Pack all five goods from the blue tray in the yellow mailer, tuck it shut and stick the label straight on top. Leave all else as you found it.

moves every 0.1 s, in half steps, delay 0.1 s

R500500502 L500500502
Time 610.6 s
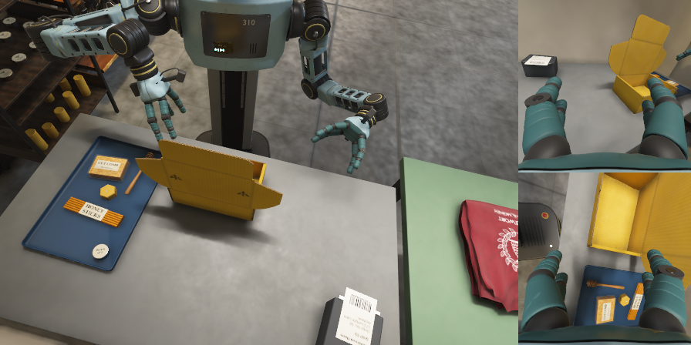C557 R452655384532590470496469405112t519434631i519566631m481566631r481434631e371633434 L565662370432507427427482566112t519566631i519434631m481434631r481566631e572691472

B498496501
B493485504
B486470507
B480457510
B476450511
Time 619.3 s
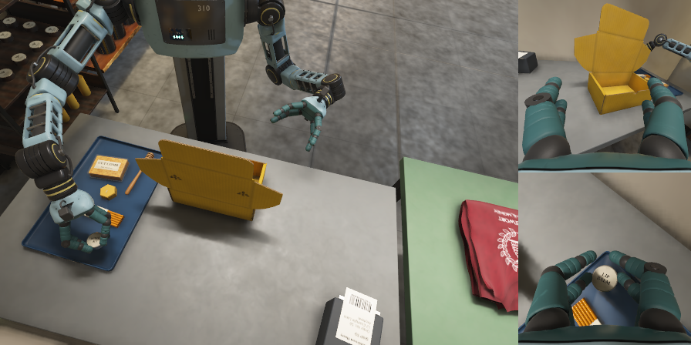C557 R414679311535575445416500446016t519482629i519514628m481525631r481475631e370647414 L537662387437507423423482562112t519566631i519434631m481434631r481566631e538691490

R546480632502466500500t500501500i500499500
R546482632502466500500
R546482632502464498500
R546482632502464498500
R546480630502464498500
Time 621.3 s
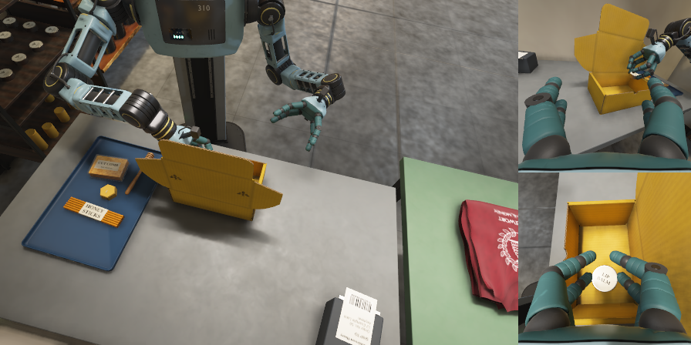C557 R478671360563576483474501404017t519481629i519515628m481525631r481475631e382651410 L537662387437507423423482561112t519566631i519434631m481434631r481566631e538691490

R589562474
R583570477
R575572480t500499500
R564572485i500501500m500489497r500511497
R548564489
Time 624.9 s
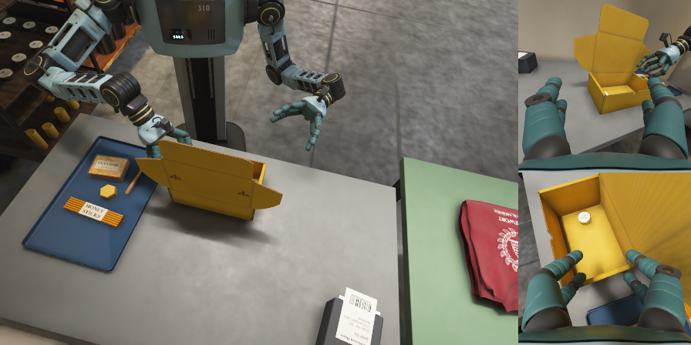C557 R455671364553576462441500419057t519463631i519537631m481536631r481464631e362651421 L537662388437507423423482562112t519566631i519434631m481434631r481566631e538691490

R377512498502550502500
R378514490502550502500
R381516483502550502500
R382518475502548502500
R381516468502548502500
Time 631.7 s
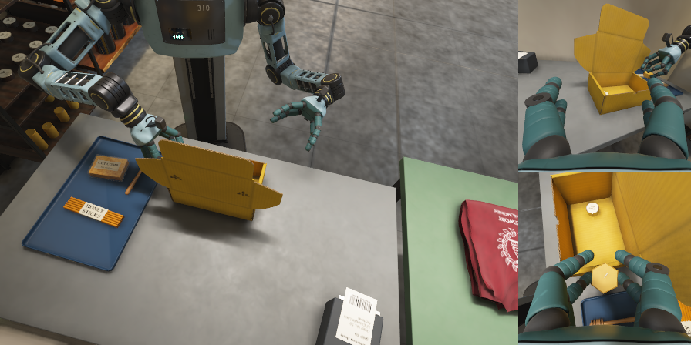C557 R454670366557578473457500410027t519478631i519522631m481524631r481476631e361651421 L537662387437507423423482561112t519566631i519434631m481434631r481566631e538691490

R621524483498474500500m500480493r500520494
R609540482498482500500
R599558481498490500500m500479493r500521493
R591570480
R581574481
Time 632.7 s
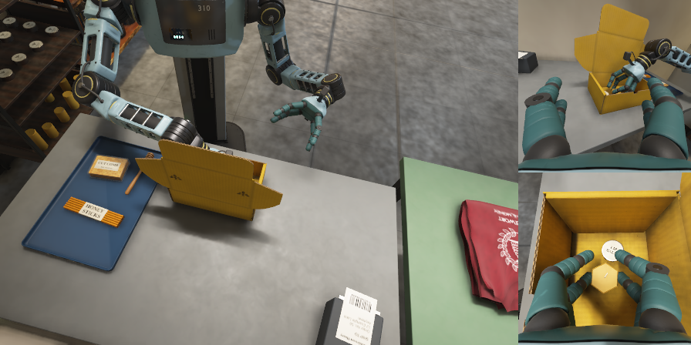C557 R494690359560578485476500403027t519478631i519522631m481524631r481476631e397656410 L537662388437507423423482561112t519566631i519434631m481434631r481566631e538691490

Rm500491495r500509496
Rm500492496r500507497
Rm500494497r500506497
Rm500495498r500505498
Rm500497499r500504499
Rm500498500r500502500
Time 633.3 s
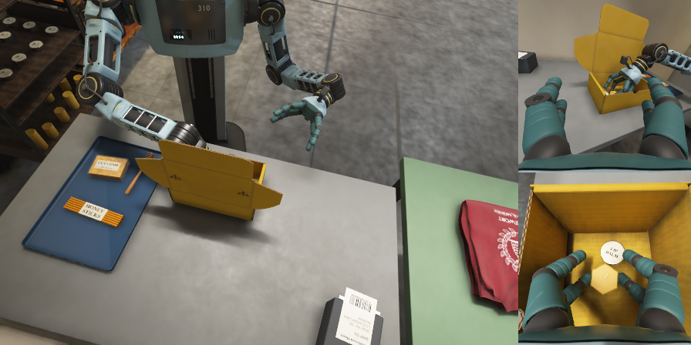C557 R495694358560578484475500403048t519468631i519532631m481525629r481475629e399657410 L537662388437507423423482562112t519566631i519434631m481434631r481566631e538691490

Rm500499501r500501500
Rm500500501r500500501
Rm500501501r500499501
Rm500502501r500497501
Rm500504501r500496501
R496494502m500505501r500495501
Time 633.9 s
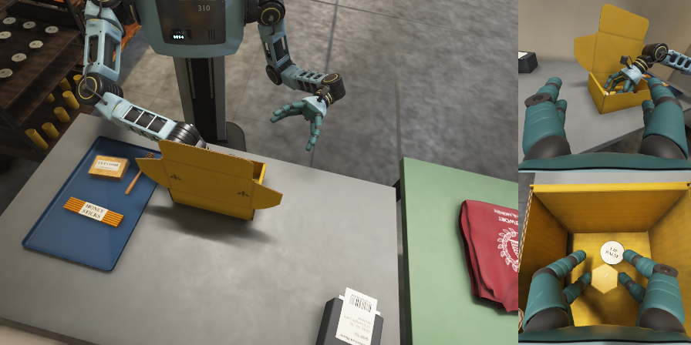C557 R495694358560578484475500403049t519468631i519532631m481527630r481473630e399657410 L537662388437507423423482562112t519566631i519434631m481434631r481566631e538691490

R485470504
R469442507m500503500r500497500
R445418510
R420412513
R403414519500498500500e419484507
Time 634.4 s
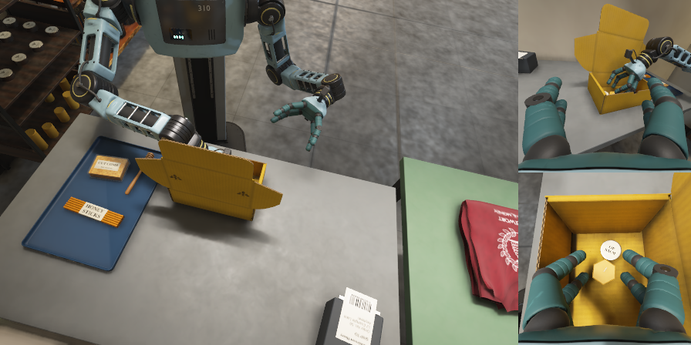C557 R493688358560578484475500403049t519468631i519532631m481532631r481468631e395655409 L537662387437507423423482562112t519566631i519434631m481434631r481566631e538691490

R392426526t500494500i500506500m500506500r500494500
R388444534502496504500t500482500i500518500m500518500r500482500
R383462541503496508500t500481500i500520500m500520500r500480500
R378480547503494510500
R374494548505494511500
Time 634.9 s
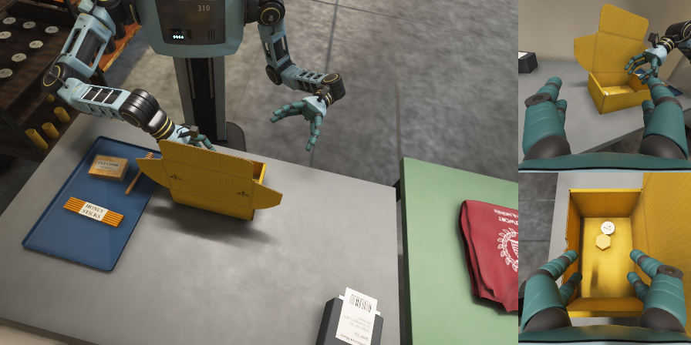C557 R471672364560579484476499403077t519453631i519546632m481546631r481454632e376652413 L537662388437507423423482562112t519566631i519434631m481434631r481566631e538691490

R371504542505492513500
R369508534505492513500m500501500
R367512523505492513500
R364514513503494512500
R362514507503494512500
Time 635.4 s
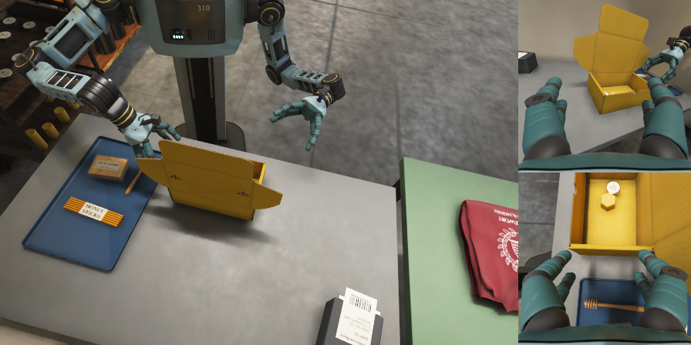C557 R444673372554583488480499402089t519447631i519553631m481553631r481447631e357649424 L537662388437507423423482562112t519566631i519434631m481434631r481566631e538691490

R361516504502494514500
R361516502504494515500
R361516502504494515500
R361516502505494513500
R369514503503494512500
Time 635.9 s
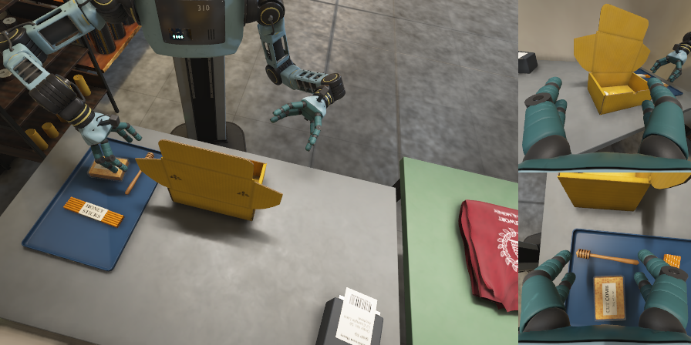C557 R416676372547588492484499401089t519447631i519553631m481553631r481447631e344642436 L537662388437507423423482562112t519566631i519434631m481434631r481566631e538691490

R405510503
R447504502
hold
hold
hold
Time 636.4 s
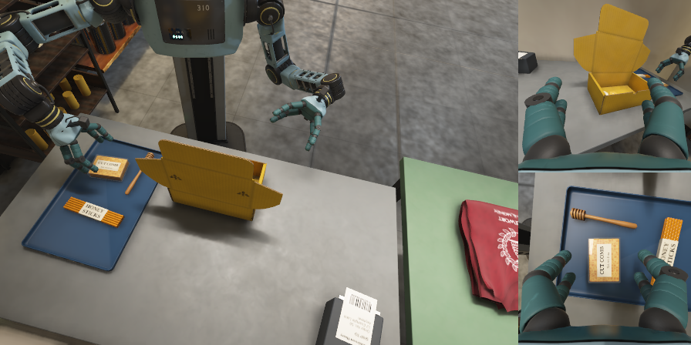C557 R398678373543590494487500401089t519447631i519553631m481553631r481447631e339638443 L537662388437507423423482562112t519566631i519434631m481434631r481566631e538691490

hold
R514526502
R524552501t500503500i500497500m500497500r500503500
R532570500t500504501i500495501m500494501r500505501
R530570499t500502500i500497500m500497500r500503500
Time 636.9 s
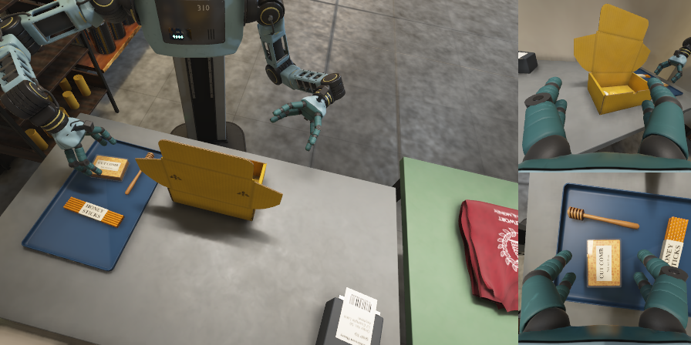C557 R400683373542590494487500401087t519449631i519552631m481552631r481448631e340639443 L537662388437507423423482562112t519566631i519434631m481434631r481566631e538691490

R524562501t500504500i500496500m500495500r500505500
R516550502t500499500i500502500m500501500r500499500
R508532501t500499500i500501500r500499500
R504516500500500502500m500502500
hold
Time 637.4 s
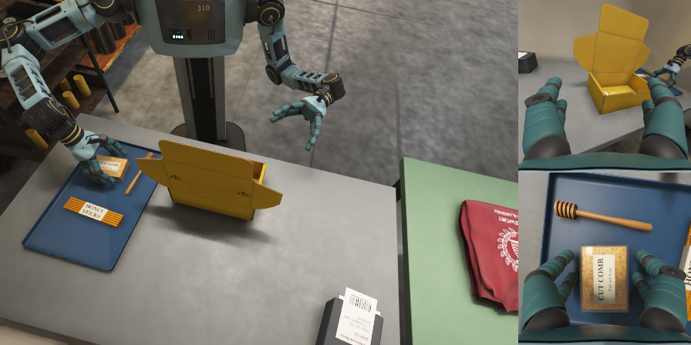C557 R404694372542590494487500401083t519450631i519550632m481550632r481451632e342644441 L537662388437507423423482562112t519566631i519434631m481434631r481566631e538691490

R502500502t500505500i500496500m500495500r500504500
Rt500511500i500490500m500489500r500510500
Rt500511500r500510500
Rt500504499i500492499m500496499r500503499
Ri500500499
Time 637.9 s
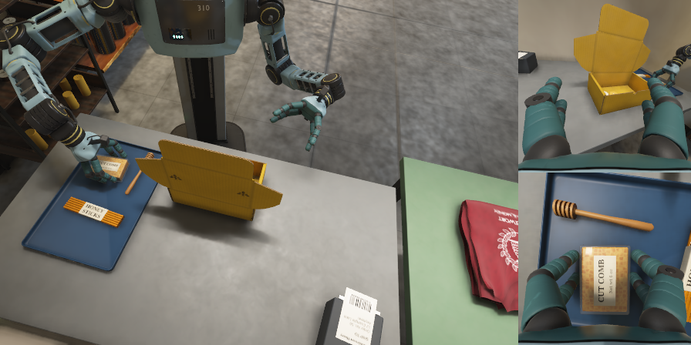C557 R404694372541591495487500401069t519458631i519543631m481543631r481457631e342644441 L537662387437507423423482562112t519566631i519434631m481434631r481566631e538691490

Rt500504500i500495500m500494500r500505500
Rt500508500i500490500m500488500r500512500
Rt500510500i500486500m500486500r500514500
R500496502
R500486502
R500470502
R500436502m500486499r500512499
R500410502
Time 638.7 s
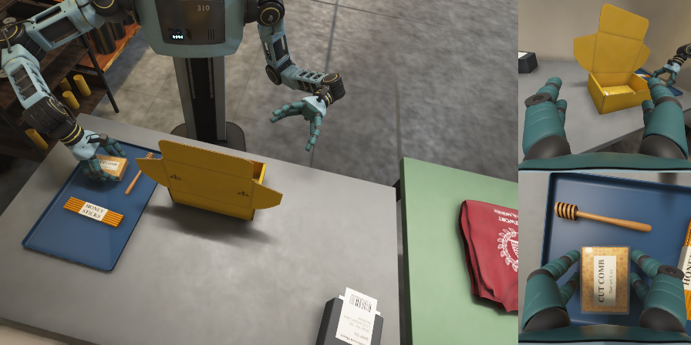C557 R404692372542591494487500401067t519459631i519543631m481542631r481459631e342644441 L537662387437507423423482562112t519566631i519434631m481434631r481566631e538691490

R500418502
hold
R502480502
hold
hold
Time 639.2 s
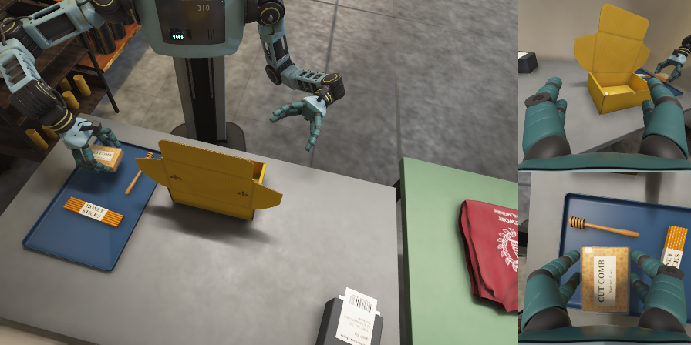C557 R404681372542591494487500401067t519459631i519543631m481542631r481459631e342641440 L537662387437507423423482562112t519566631i519434631m481434631r481566631e538691490

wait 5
R544490503500502500500
R586480506500504500500
R622470508500506500500
R632466507498508500500
R634466507498508500500
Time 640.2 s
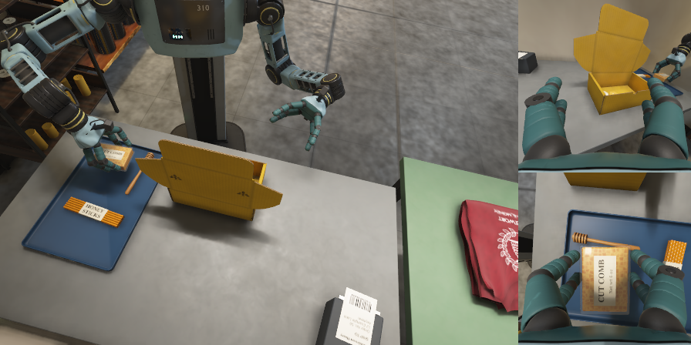C557 R415678372541591494485500401067t519459631i519543631m481542631r481459631e346644435 L537662387437507423423482562112t519566631i519434631m481434631r481566631e538691490

R632468505498508500500
R633470501500508500500
R632474493
R631480485500506498500
R628484474498506498500
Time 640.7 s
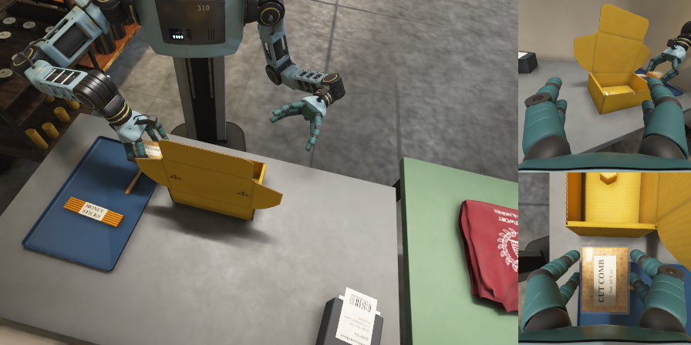C557 R442673372541591492479500402067t519459631i519543631m481542631r481459631e361647419 L537662387437507423423482561112t519566631i519434631m481434631r481566631e538691490

R627490464
R624494458498504498500
R614506456
R597522463498504500500
R563550473
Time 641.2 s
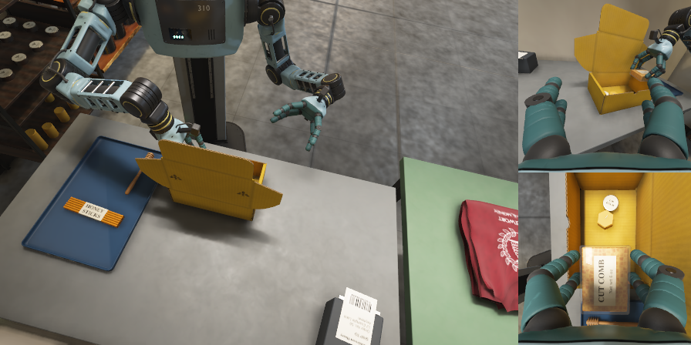C557 R468671365541591491476501403067t519459631i519543631m481542631r481459631e384646408 L537662387437507423423482561112t519566631i519434631m481434631r481566631e538691490

R532574485
R509592495
R498594498
R498586500
R500568500t500506500i500490500m500490500r500509500
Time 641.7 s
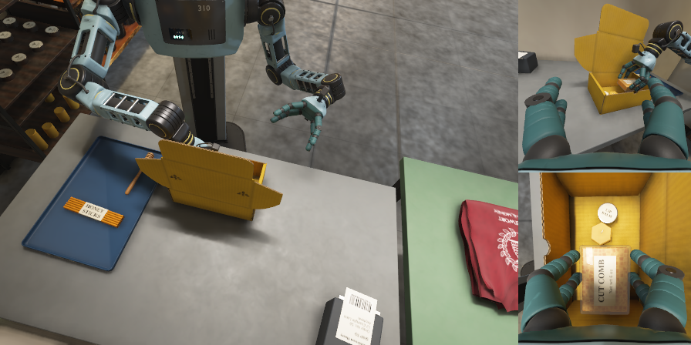C557 R477683361540591490475500403067t519459631i519543631m481542631r481459631e392650408 L537662388437507423423482562112t519566631i519434631m481434631r481566631e538691490

R500542502t500502500i500497500m500497500r500503500
Rt500499500i500501500m500501500r500499500
R498504502t500497500i500503500m500503500r500497500
Rt500495500i500505500m500505500r500495500
Rt500493500i500506500m500506500r500494500
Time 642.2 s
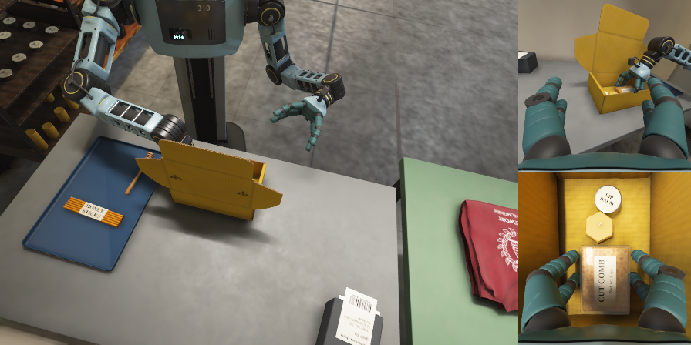C557 R477694361541591489475500403071t519457631i519544631m481544631r481457631e392653409 L537662388437507423423482562112t519566631i519434631m481434631r481566631e538691490

Rt500495500i500503500m500503500
Rt500498500r500498500
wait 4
R496498502
hold
hold
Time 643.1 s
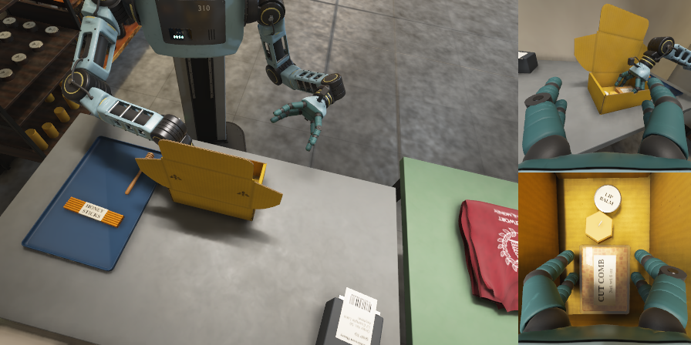C557 R477694361541591489475500403081t519451631i519549632m481548631r481452632e392653409 L537662388437507423423482562112t519566631i519434631m481434631r481566631e538691490

hold
hold
R494464503
R485428506
R477394507
R466384512500500498500t500506500i500496500m500495500r500505500
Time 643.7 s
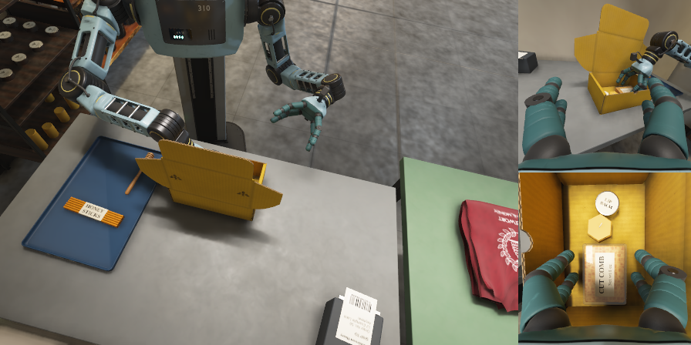C557 R476688361541591489475499403081t519451631i519549632m481548631r481452632e391652409 L537662387437507423423482562112t519566631i519434631m481434631r481566631e538691490

R445402522500500496500t500512500i500489500m500489500r500511500
R418430533499502494500t500512500m500489500
R393462542499504492500t500505500i500491500m500496500r500504500
R376484546499504492500t500503500i500496500m500496500r500504500
R369498540499504490500i500499500m500498500r500502500e380514569
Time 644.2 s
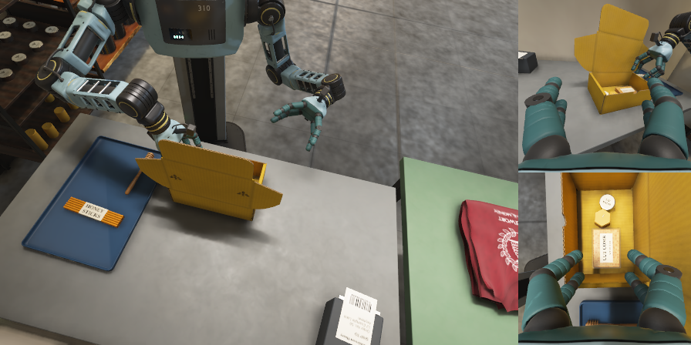C557 R462672366544589487473499404059t519463631i519538632m481539632r481461632e378647410 L537662388437507423423482562112t519566631i519434631m481434631r481566631e538691490

R368504525499504490500t500506499i500494499m500492499r500508499
R371508500497504490500t500502499i500497499m500498499r500502499
R376510478497504492500t500499501i500499500
R379512452497504492500t500497501i500501500r500499500
R383512432499504492500m500501500
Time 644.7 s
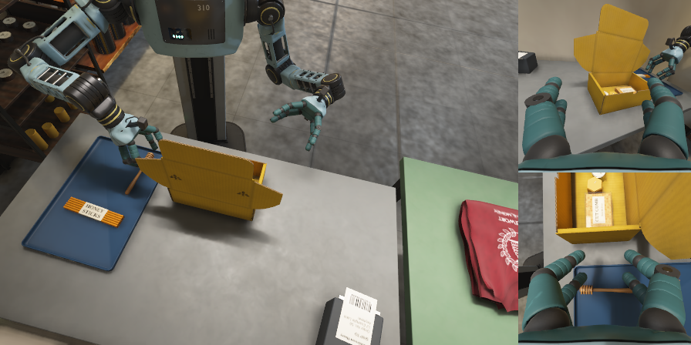C557 R436673368550585484470499404053t519465631i519535631m481535631r481465631e355648425 L537662388437507423423482562112t519566631i519434631m481434631r481566631e538691490

R384514421497504490500
R385514415497504490500
R385514413495506489500
R385514413497506492500
R387514413495506491500
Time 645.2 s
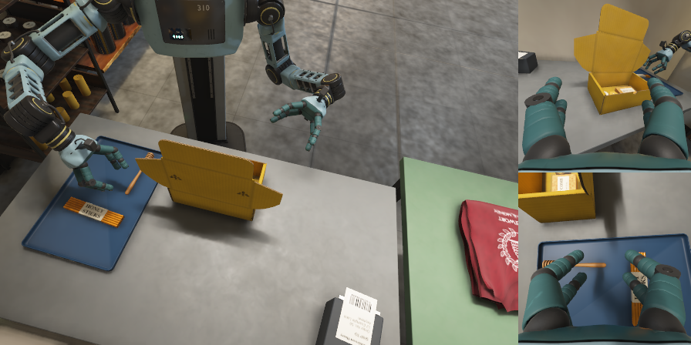C557 R412676351556581482468501405055t519464631i519535631m481535631r481465631e350646430 L537662388437507423423482562112t519566631i519434631m481434631r481566631e538691490

R393514417497506492500
R424510441
R459504469
hold
hold
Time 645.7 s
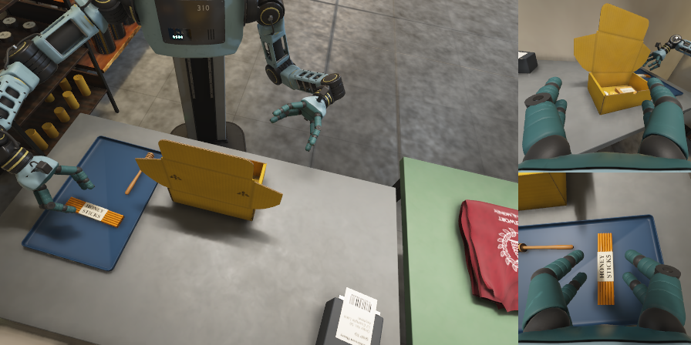C557 R395678338560578479466501406055t519464631i519535631m481535631r481465631e354646425 L537662387437507423423482562112t519566631i519434631m481434631r481566631e538691490

hold
R502498502498500500500
hold
hold
hold
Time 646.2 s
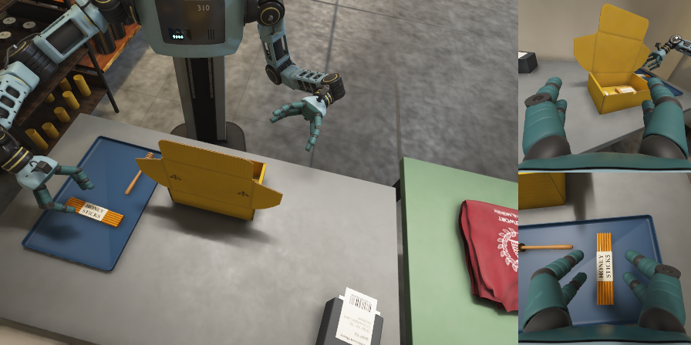C557 R395678338559578478465500406055t519464631i519535631m481535631r481465631e354646426 L537662387437507423423482562112t519566631i519434631m481434631r481566631e538691490

hold
hold
R502498502
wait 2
R514526498
R525552493500498500500i500499500
R531570491t500504500i500494500m500494500r500506500
R529570493t500503500i500497500m500497500r500503500
R523562497t500504499i500495499m500495499r500505499
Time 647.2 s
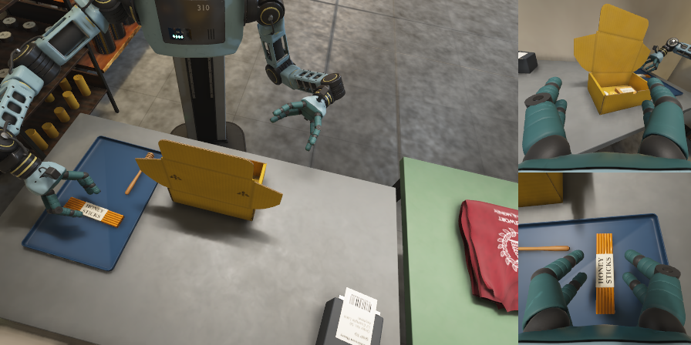C557 R398684337560577479466500406053t519465631i519534631m481535631r481466631e356648424 L537662388437507423423482562112t519566631i519434631m481434631r481566631e538691490

R514550498t500501500i500501500m500500501r500499500
R508532499i500501500m500501500r500499500
hold
hold
Rt500506500i500494500m500494500r500506500
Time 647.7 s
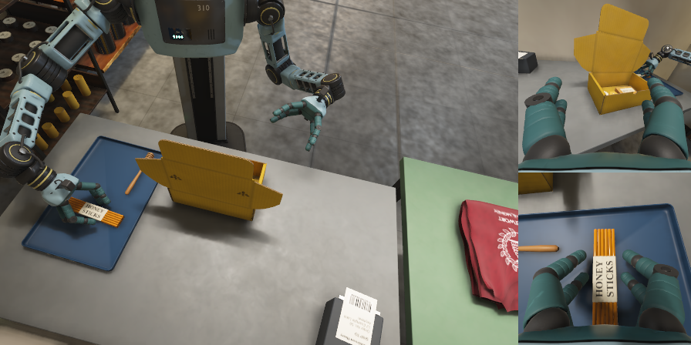C557 R401694336560578479466500406048t519468631i519532631m481532631r481468631e359652424 L537662387437507423423482562112t519566631i519434631m481434631r481566631e538691490

Rt500502499i500498500m500498500r500502500
Rt500505499i500492499m500492499r500507499
Rt500508498i500487497m500487497r500513497
Rt500509498i500486497m500486497r500514497
Rt500508499i500489498m500488498r500512498
